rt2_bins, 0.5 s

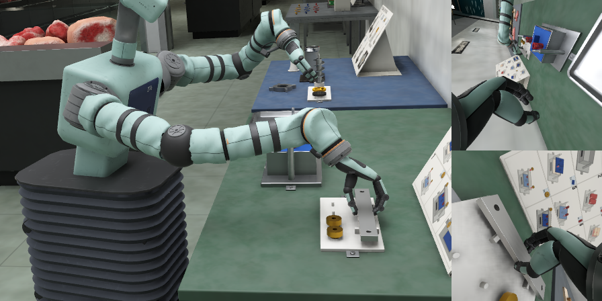R 779 -296 31, 7 -34 -94, 99 17 1, 26, tips 13 22 104, 20 60 105, 6 60 104. L 573 256 200, 58 20 -79, -34 94 0, 22, tips 13 -22 105, 20 -56 105, 6 -57 106. Base. Camera 891 -1467 558, -31 90 -31, 95 31 -6

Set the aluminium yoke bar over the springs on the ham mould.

0 120 139 156 128 128 128 220 128 128 128 128 128 128 128 128 128 128 128 128 128 128 128 185 128 128 128 128 128 128 128 128 128 128 128 128
